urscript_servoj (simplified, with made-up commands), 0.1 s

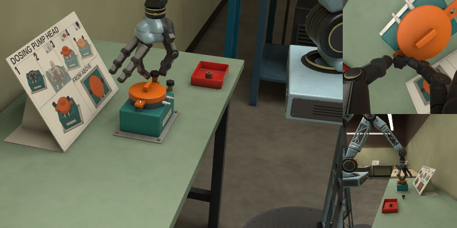R joints -19 20 -15 124 8 37 -40, 572 53 151, 0 0 -100, 78 62 -1, 29, tips 0 -28 176, 30 122 159, 0 25 179, -30 124 157. Torso joints 497. Camera 248 1566 856, 15 -86 -48, -98 -19 3
servoj([-0.3286, 0.3494, -0.2581, 2.1658, 0.1388, 0.6464, -0.6971])
rq_move(207)
set_thumb([0.000, -0.028, 0.176])
set_index([0.030, 0.122, 0.159])
set_middle([0.000, 0.025, 0.179])
set_ring([-0.030, 0.124, 0.157])
set_torso([0.497])

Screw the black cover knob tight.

servoj([-0.2961, 0.3487, -0.2238, 2.1634, 0.1302, 0.6498, -0.8125])
rq_move(236)
set_thumb([0.000, -0.027, 0.176])
set_index([0.030, 0.124, 0.157])
set_middle([0.000, 0.022, 0.178])
